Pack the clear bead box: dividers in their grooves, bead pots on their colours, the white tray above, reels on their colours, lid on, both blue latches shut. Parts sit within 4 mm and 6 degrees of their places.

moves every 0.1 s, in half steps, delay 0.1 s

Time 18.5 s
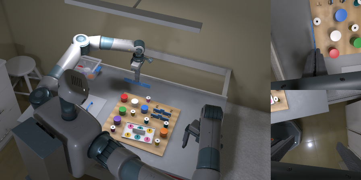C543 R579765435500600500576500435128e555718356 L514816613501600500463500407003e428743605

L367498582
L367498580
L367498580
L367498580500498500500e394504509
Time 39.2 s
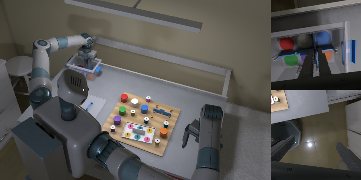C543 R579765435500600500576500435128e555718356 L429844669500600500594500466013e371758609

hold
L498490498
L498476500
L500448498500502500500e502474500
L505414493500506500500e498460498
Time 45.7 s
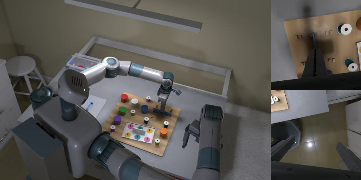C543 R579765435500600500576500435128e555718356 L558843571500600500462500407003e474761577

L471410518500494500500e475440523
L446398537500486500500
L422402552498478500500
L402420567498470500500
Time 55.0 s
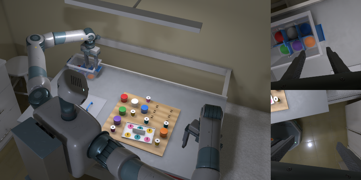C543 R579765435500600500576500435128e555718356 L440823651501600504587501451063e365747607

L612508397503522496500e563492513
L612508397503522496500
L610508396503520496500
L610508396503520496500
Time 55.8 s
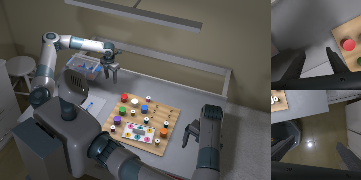C543 R579765435500600500576500435128e555718356 L476826619505600507574501433063e388745611

L610508396501520496500e614498494
L609508398501522494500e613500490
L609508398503520494500
L609508398503520494500
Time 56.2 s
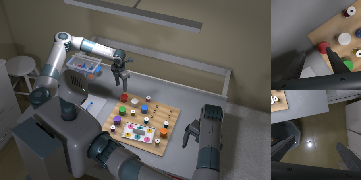C543 R579765435500600500576500435128e555718356 L494828603507599507566500425063e406744610

L610508396503520496500
L610508396503520496500
L605508402501516496500e618506462
L594506410501512496500
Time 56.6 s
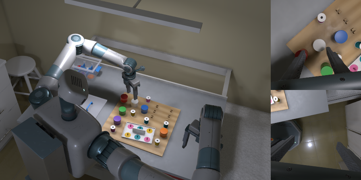C543 R579765435500600500576500435128e555718356 L511829588510599508558501418063e425745607

L575506428501508496500
L554504447
L533502466
hold
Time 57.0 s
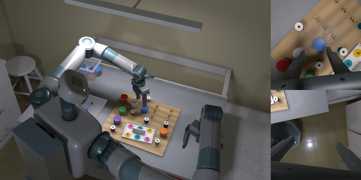C543 R579766435500600500576500435128e555718356 L525831575512599508553500415063e440746601

L505498493
hold
hold
hold
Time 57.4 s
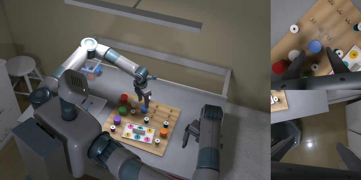C543 R579765435500600500576500435128e555718356 L527831573512599507553500415063e442746600

hold
hold
L496498501
hold
hold
L496498501
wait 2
L498512500
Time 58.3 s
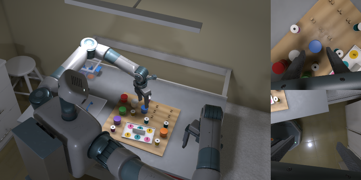C543 R579765435500600500576500435128e555718356 L527831573512599507553500415063e442746600

L498528502
L496550501
L496562501
L496558499
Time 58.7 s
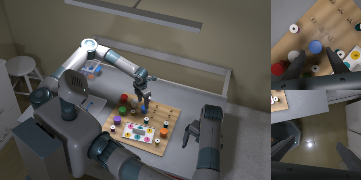C543 R579765435500600500576500435128e555718356 L527834573512599507553500415063e442748600

L496542499500500500500
L498524500
L498510500
hold
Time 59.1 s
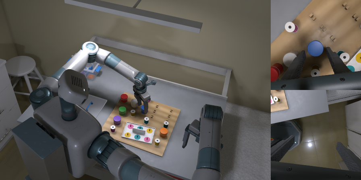C543 R579765435500600500576500435128e555718356 L527842574512599507553500415063e443753601

L496500499500500500494
hold
hold
hold
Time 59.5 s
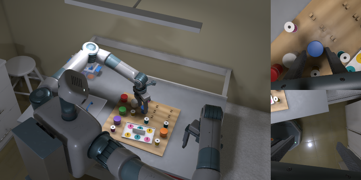C543 R579765435500600500576500435128e555718356 L527843574512599507553500415057e443754601

L498498500500500500488
hold
L498496500500500500497
L498482500
L496464501
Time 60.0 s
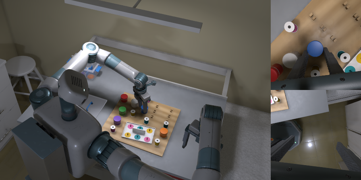C543 R579765435500600500576500435128e555718356 L527843574512599507553500415046e443754600

L488432510500500500496
L474406525500500500508e464442511
L453396548e439436520
L433402571
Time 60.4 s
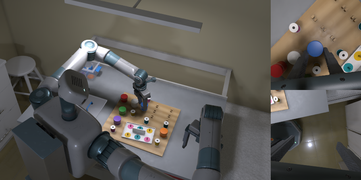C543 R579765435500600500576500435128e555718356 L526835575512599507553500415046e441749601

L415420589
L405438602
L400456607
L397468611e383492526
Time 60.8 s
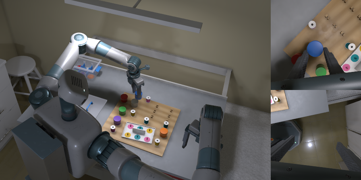C543 R579765435500600500576500435128e555718356 L515821587512599507553500415046e425741606

L395478610e382498522
L395484612e387502516
L393492612e389510513
L393494614e396510507
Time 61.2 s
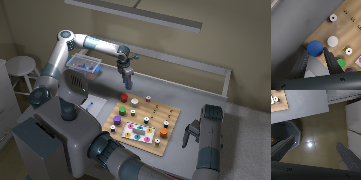C543 R579765435500600500576500435128e555718356 L499817605512599507553500415046e406740610

L393498614
L393498614
L393498614
L393498614
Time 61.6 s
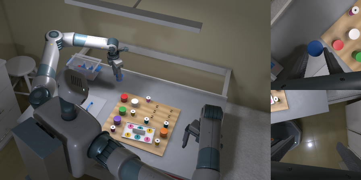C543 R579765435500600500576500435128e555718356 L482817623512599507553500415046e390742611

L393498614
L395498614e433512490
L395498614e445512492
L395498612e451510491
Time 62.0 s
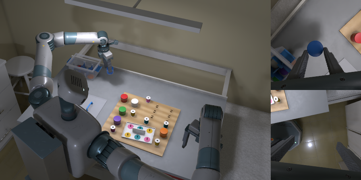C543 R579765435500600500576500435128e555718356 L466817641512599507553499415046e377745610

L393498612e459512492
L395500610e469512494
L403498603e478510495
L414498591e490510499
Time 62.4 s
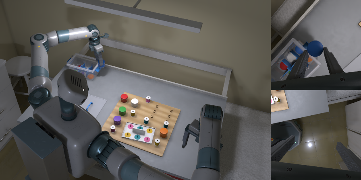C543 R579765435500600500576500435128e555718356 L449817659512599507553499415046e369747608

L434498569e498504500
L453498548
L474496527
L486496512
